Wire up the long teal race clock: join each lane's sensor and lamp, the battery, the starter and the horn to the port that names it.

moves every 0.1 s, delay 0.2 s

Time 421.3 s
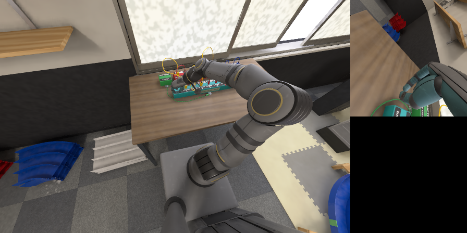C558 R502623368499598519401496514001t513530603i514549604m505537562e555551289

R492513505489529503500
R489513510493530502500
R488514515496531501500
R486515521501532498500
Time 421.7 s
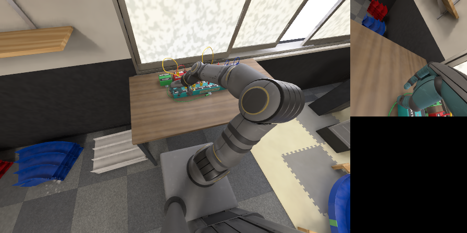C558 R500627367499600503411498546009t512524604i513554605m505537562e548549289

R485515526504532495500
R484513529506529492500
R484510530507526491500
R483509532507523490500e459506516
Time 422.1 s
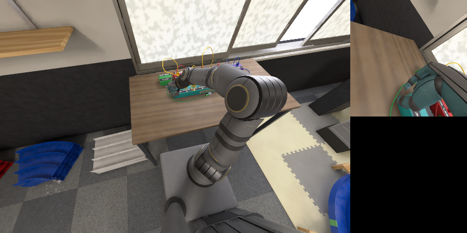C558 R495633374502600502434500575009t513524604i513554605m505537562e540548292

R483509534507523487500e455511520
R483510537507524485500e453516523
R484508535507522485500
R487506530507518487500
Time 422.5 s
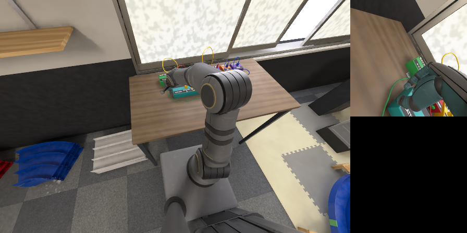C558 R490637385515599505458502591009t513524604i513554605m505537562e527550297

R493503519505511491500
hold
hold
R501500500
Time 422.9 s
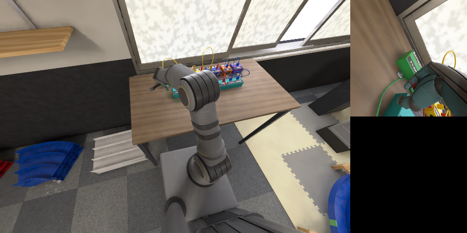C558 R486639394529595507476500597009t513524604i513554605m505537562e514556304

hold
R501502500
R503506502
R505513503
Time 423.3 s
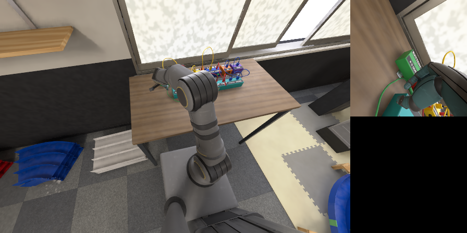C558 R486639394530595507477500597009t513524604i513554605m505537562e513556305

R508519505
R508522505
R509523505
R507521504
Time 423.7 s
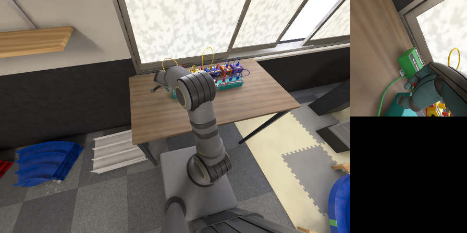C558 R488643395530595507477500597009t513524604i513554605m505537562e513558306

R506519502
R504516501
R502513501
R501509501
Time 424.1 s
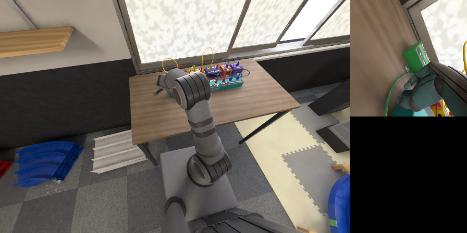C558 R490651396530595507477500597009t513524604i513554605m505537562e511560309

R496505499
R490502497
R484500494
R478500492
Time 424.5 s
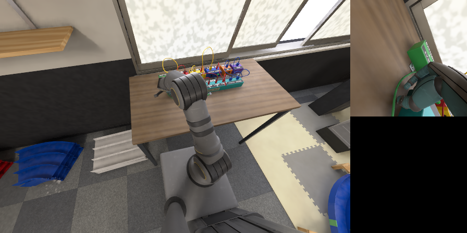C558 R490654396530595507477500597009t512524604i513554605m505537562e509562310

R473500490
R469500488
R466500485
R465500483
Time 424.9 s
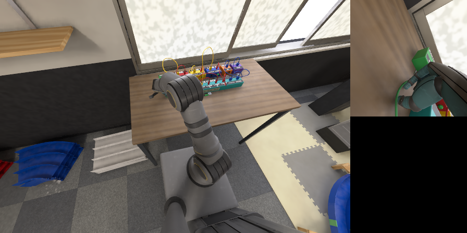C558 R482654394530595508477500597009t512524604i513554605m505537562e506562309

R466500480t501500501i500501501
R470500477
R475500472i500501500
R479501467
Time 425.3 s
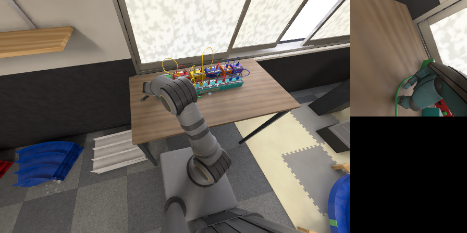C558 R470654388530595508477500597010t512524605i513555606m505537562e502563307

R484501463t501500500
R487500461
R489500459t502499500
R491500458
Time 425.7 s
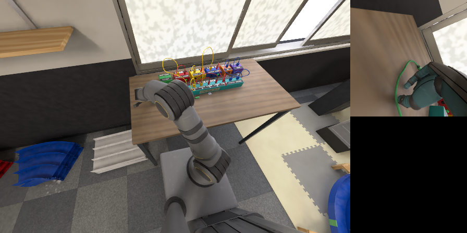C558 R463654377530595508477500597008t512525605i513555605m505537562e499562302

R494500458t502498500
R497500458
R500500458
R502500458t501498500
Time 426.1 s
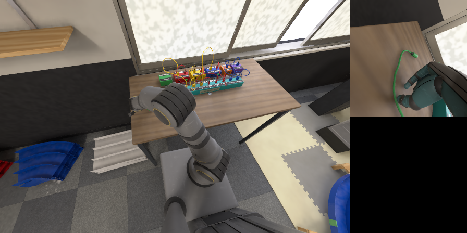C558 R460654362530595508477499597008t513525604i513555605m505537562e499558294

R505501458
R506501458t501498500
R506500458
R506500458t500497501
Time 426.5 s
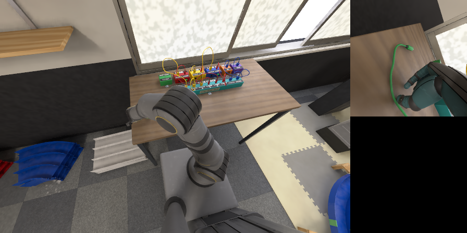C558 R460654348530595508477499597009t513525604i513555605m505537562e501554288

R507500458
R507500460t500499500
R506500464
R504499473
